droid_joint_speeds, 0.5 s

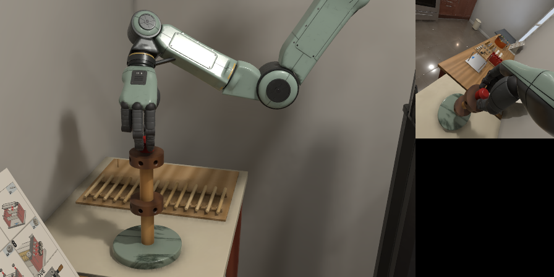R joints -9 23 94 40 -112 -72, 552 200 293, 0 0 -100, -15 99 0, 27, tips 19 32 149, 31 78 150, 8 78 150, -13 48 78. Torso joints 843. Camera 246 1213 712, 15 -92 -36, -98 -17 3

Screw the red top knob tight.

[-0.10, -0.39, 0.58, -0.55, 0.59, 1.29, 0.90, 0.001, 0.006, -0.003, -0.001, -0.003, -0.002, 0.000, -0.005, -0.003, 0.000, 0.002, -0.009, 0.000]
